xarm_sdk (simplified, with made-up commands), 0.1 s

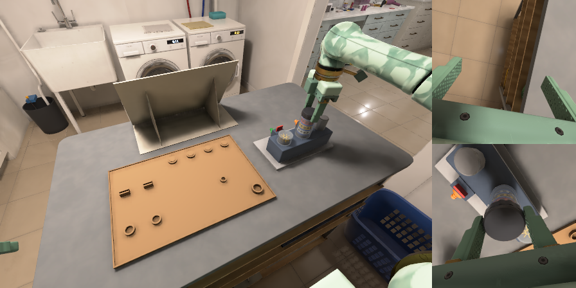R 498 -531 167, 0 0 -100, -92 39 0, 53. L 475 363 80, 42 0 -91, 0 -100 0, 110. Base. Head -25 44. Camera 161 -35 526, 65 -30 -70, -42 -91 0
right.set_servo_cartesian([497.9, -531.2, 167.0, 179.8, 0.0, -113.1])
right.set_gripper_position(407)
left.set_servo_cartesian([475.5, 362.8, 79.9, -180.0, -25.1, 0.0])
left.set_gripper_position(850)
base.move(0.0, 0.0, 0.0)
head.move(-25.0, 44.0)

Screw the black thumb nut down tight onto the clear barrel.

right.set_servo_cartesian([498.4, -530.1, 166.5, 179.3, 0.1, -96.4])
right.set_gripper_position(515)
left.set_servo_cartesian([475.5, 363.0, 79.8, -180.0, -25.1, 0.0])
base.move(0.1, 0.1, 0.0)
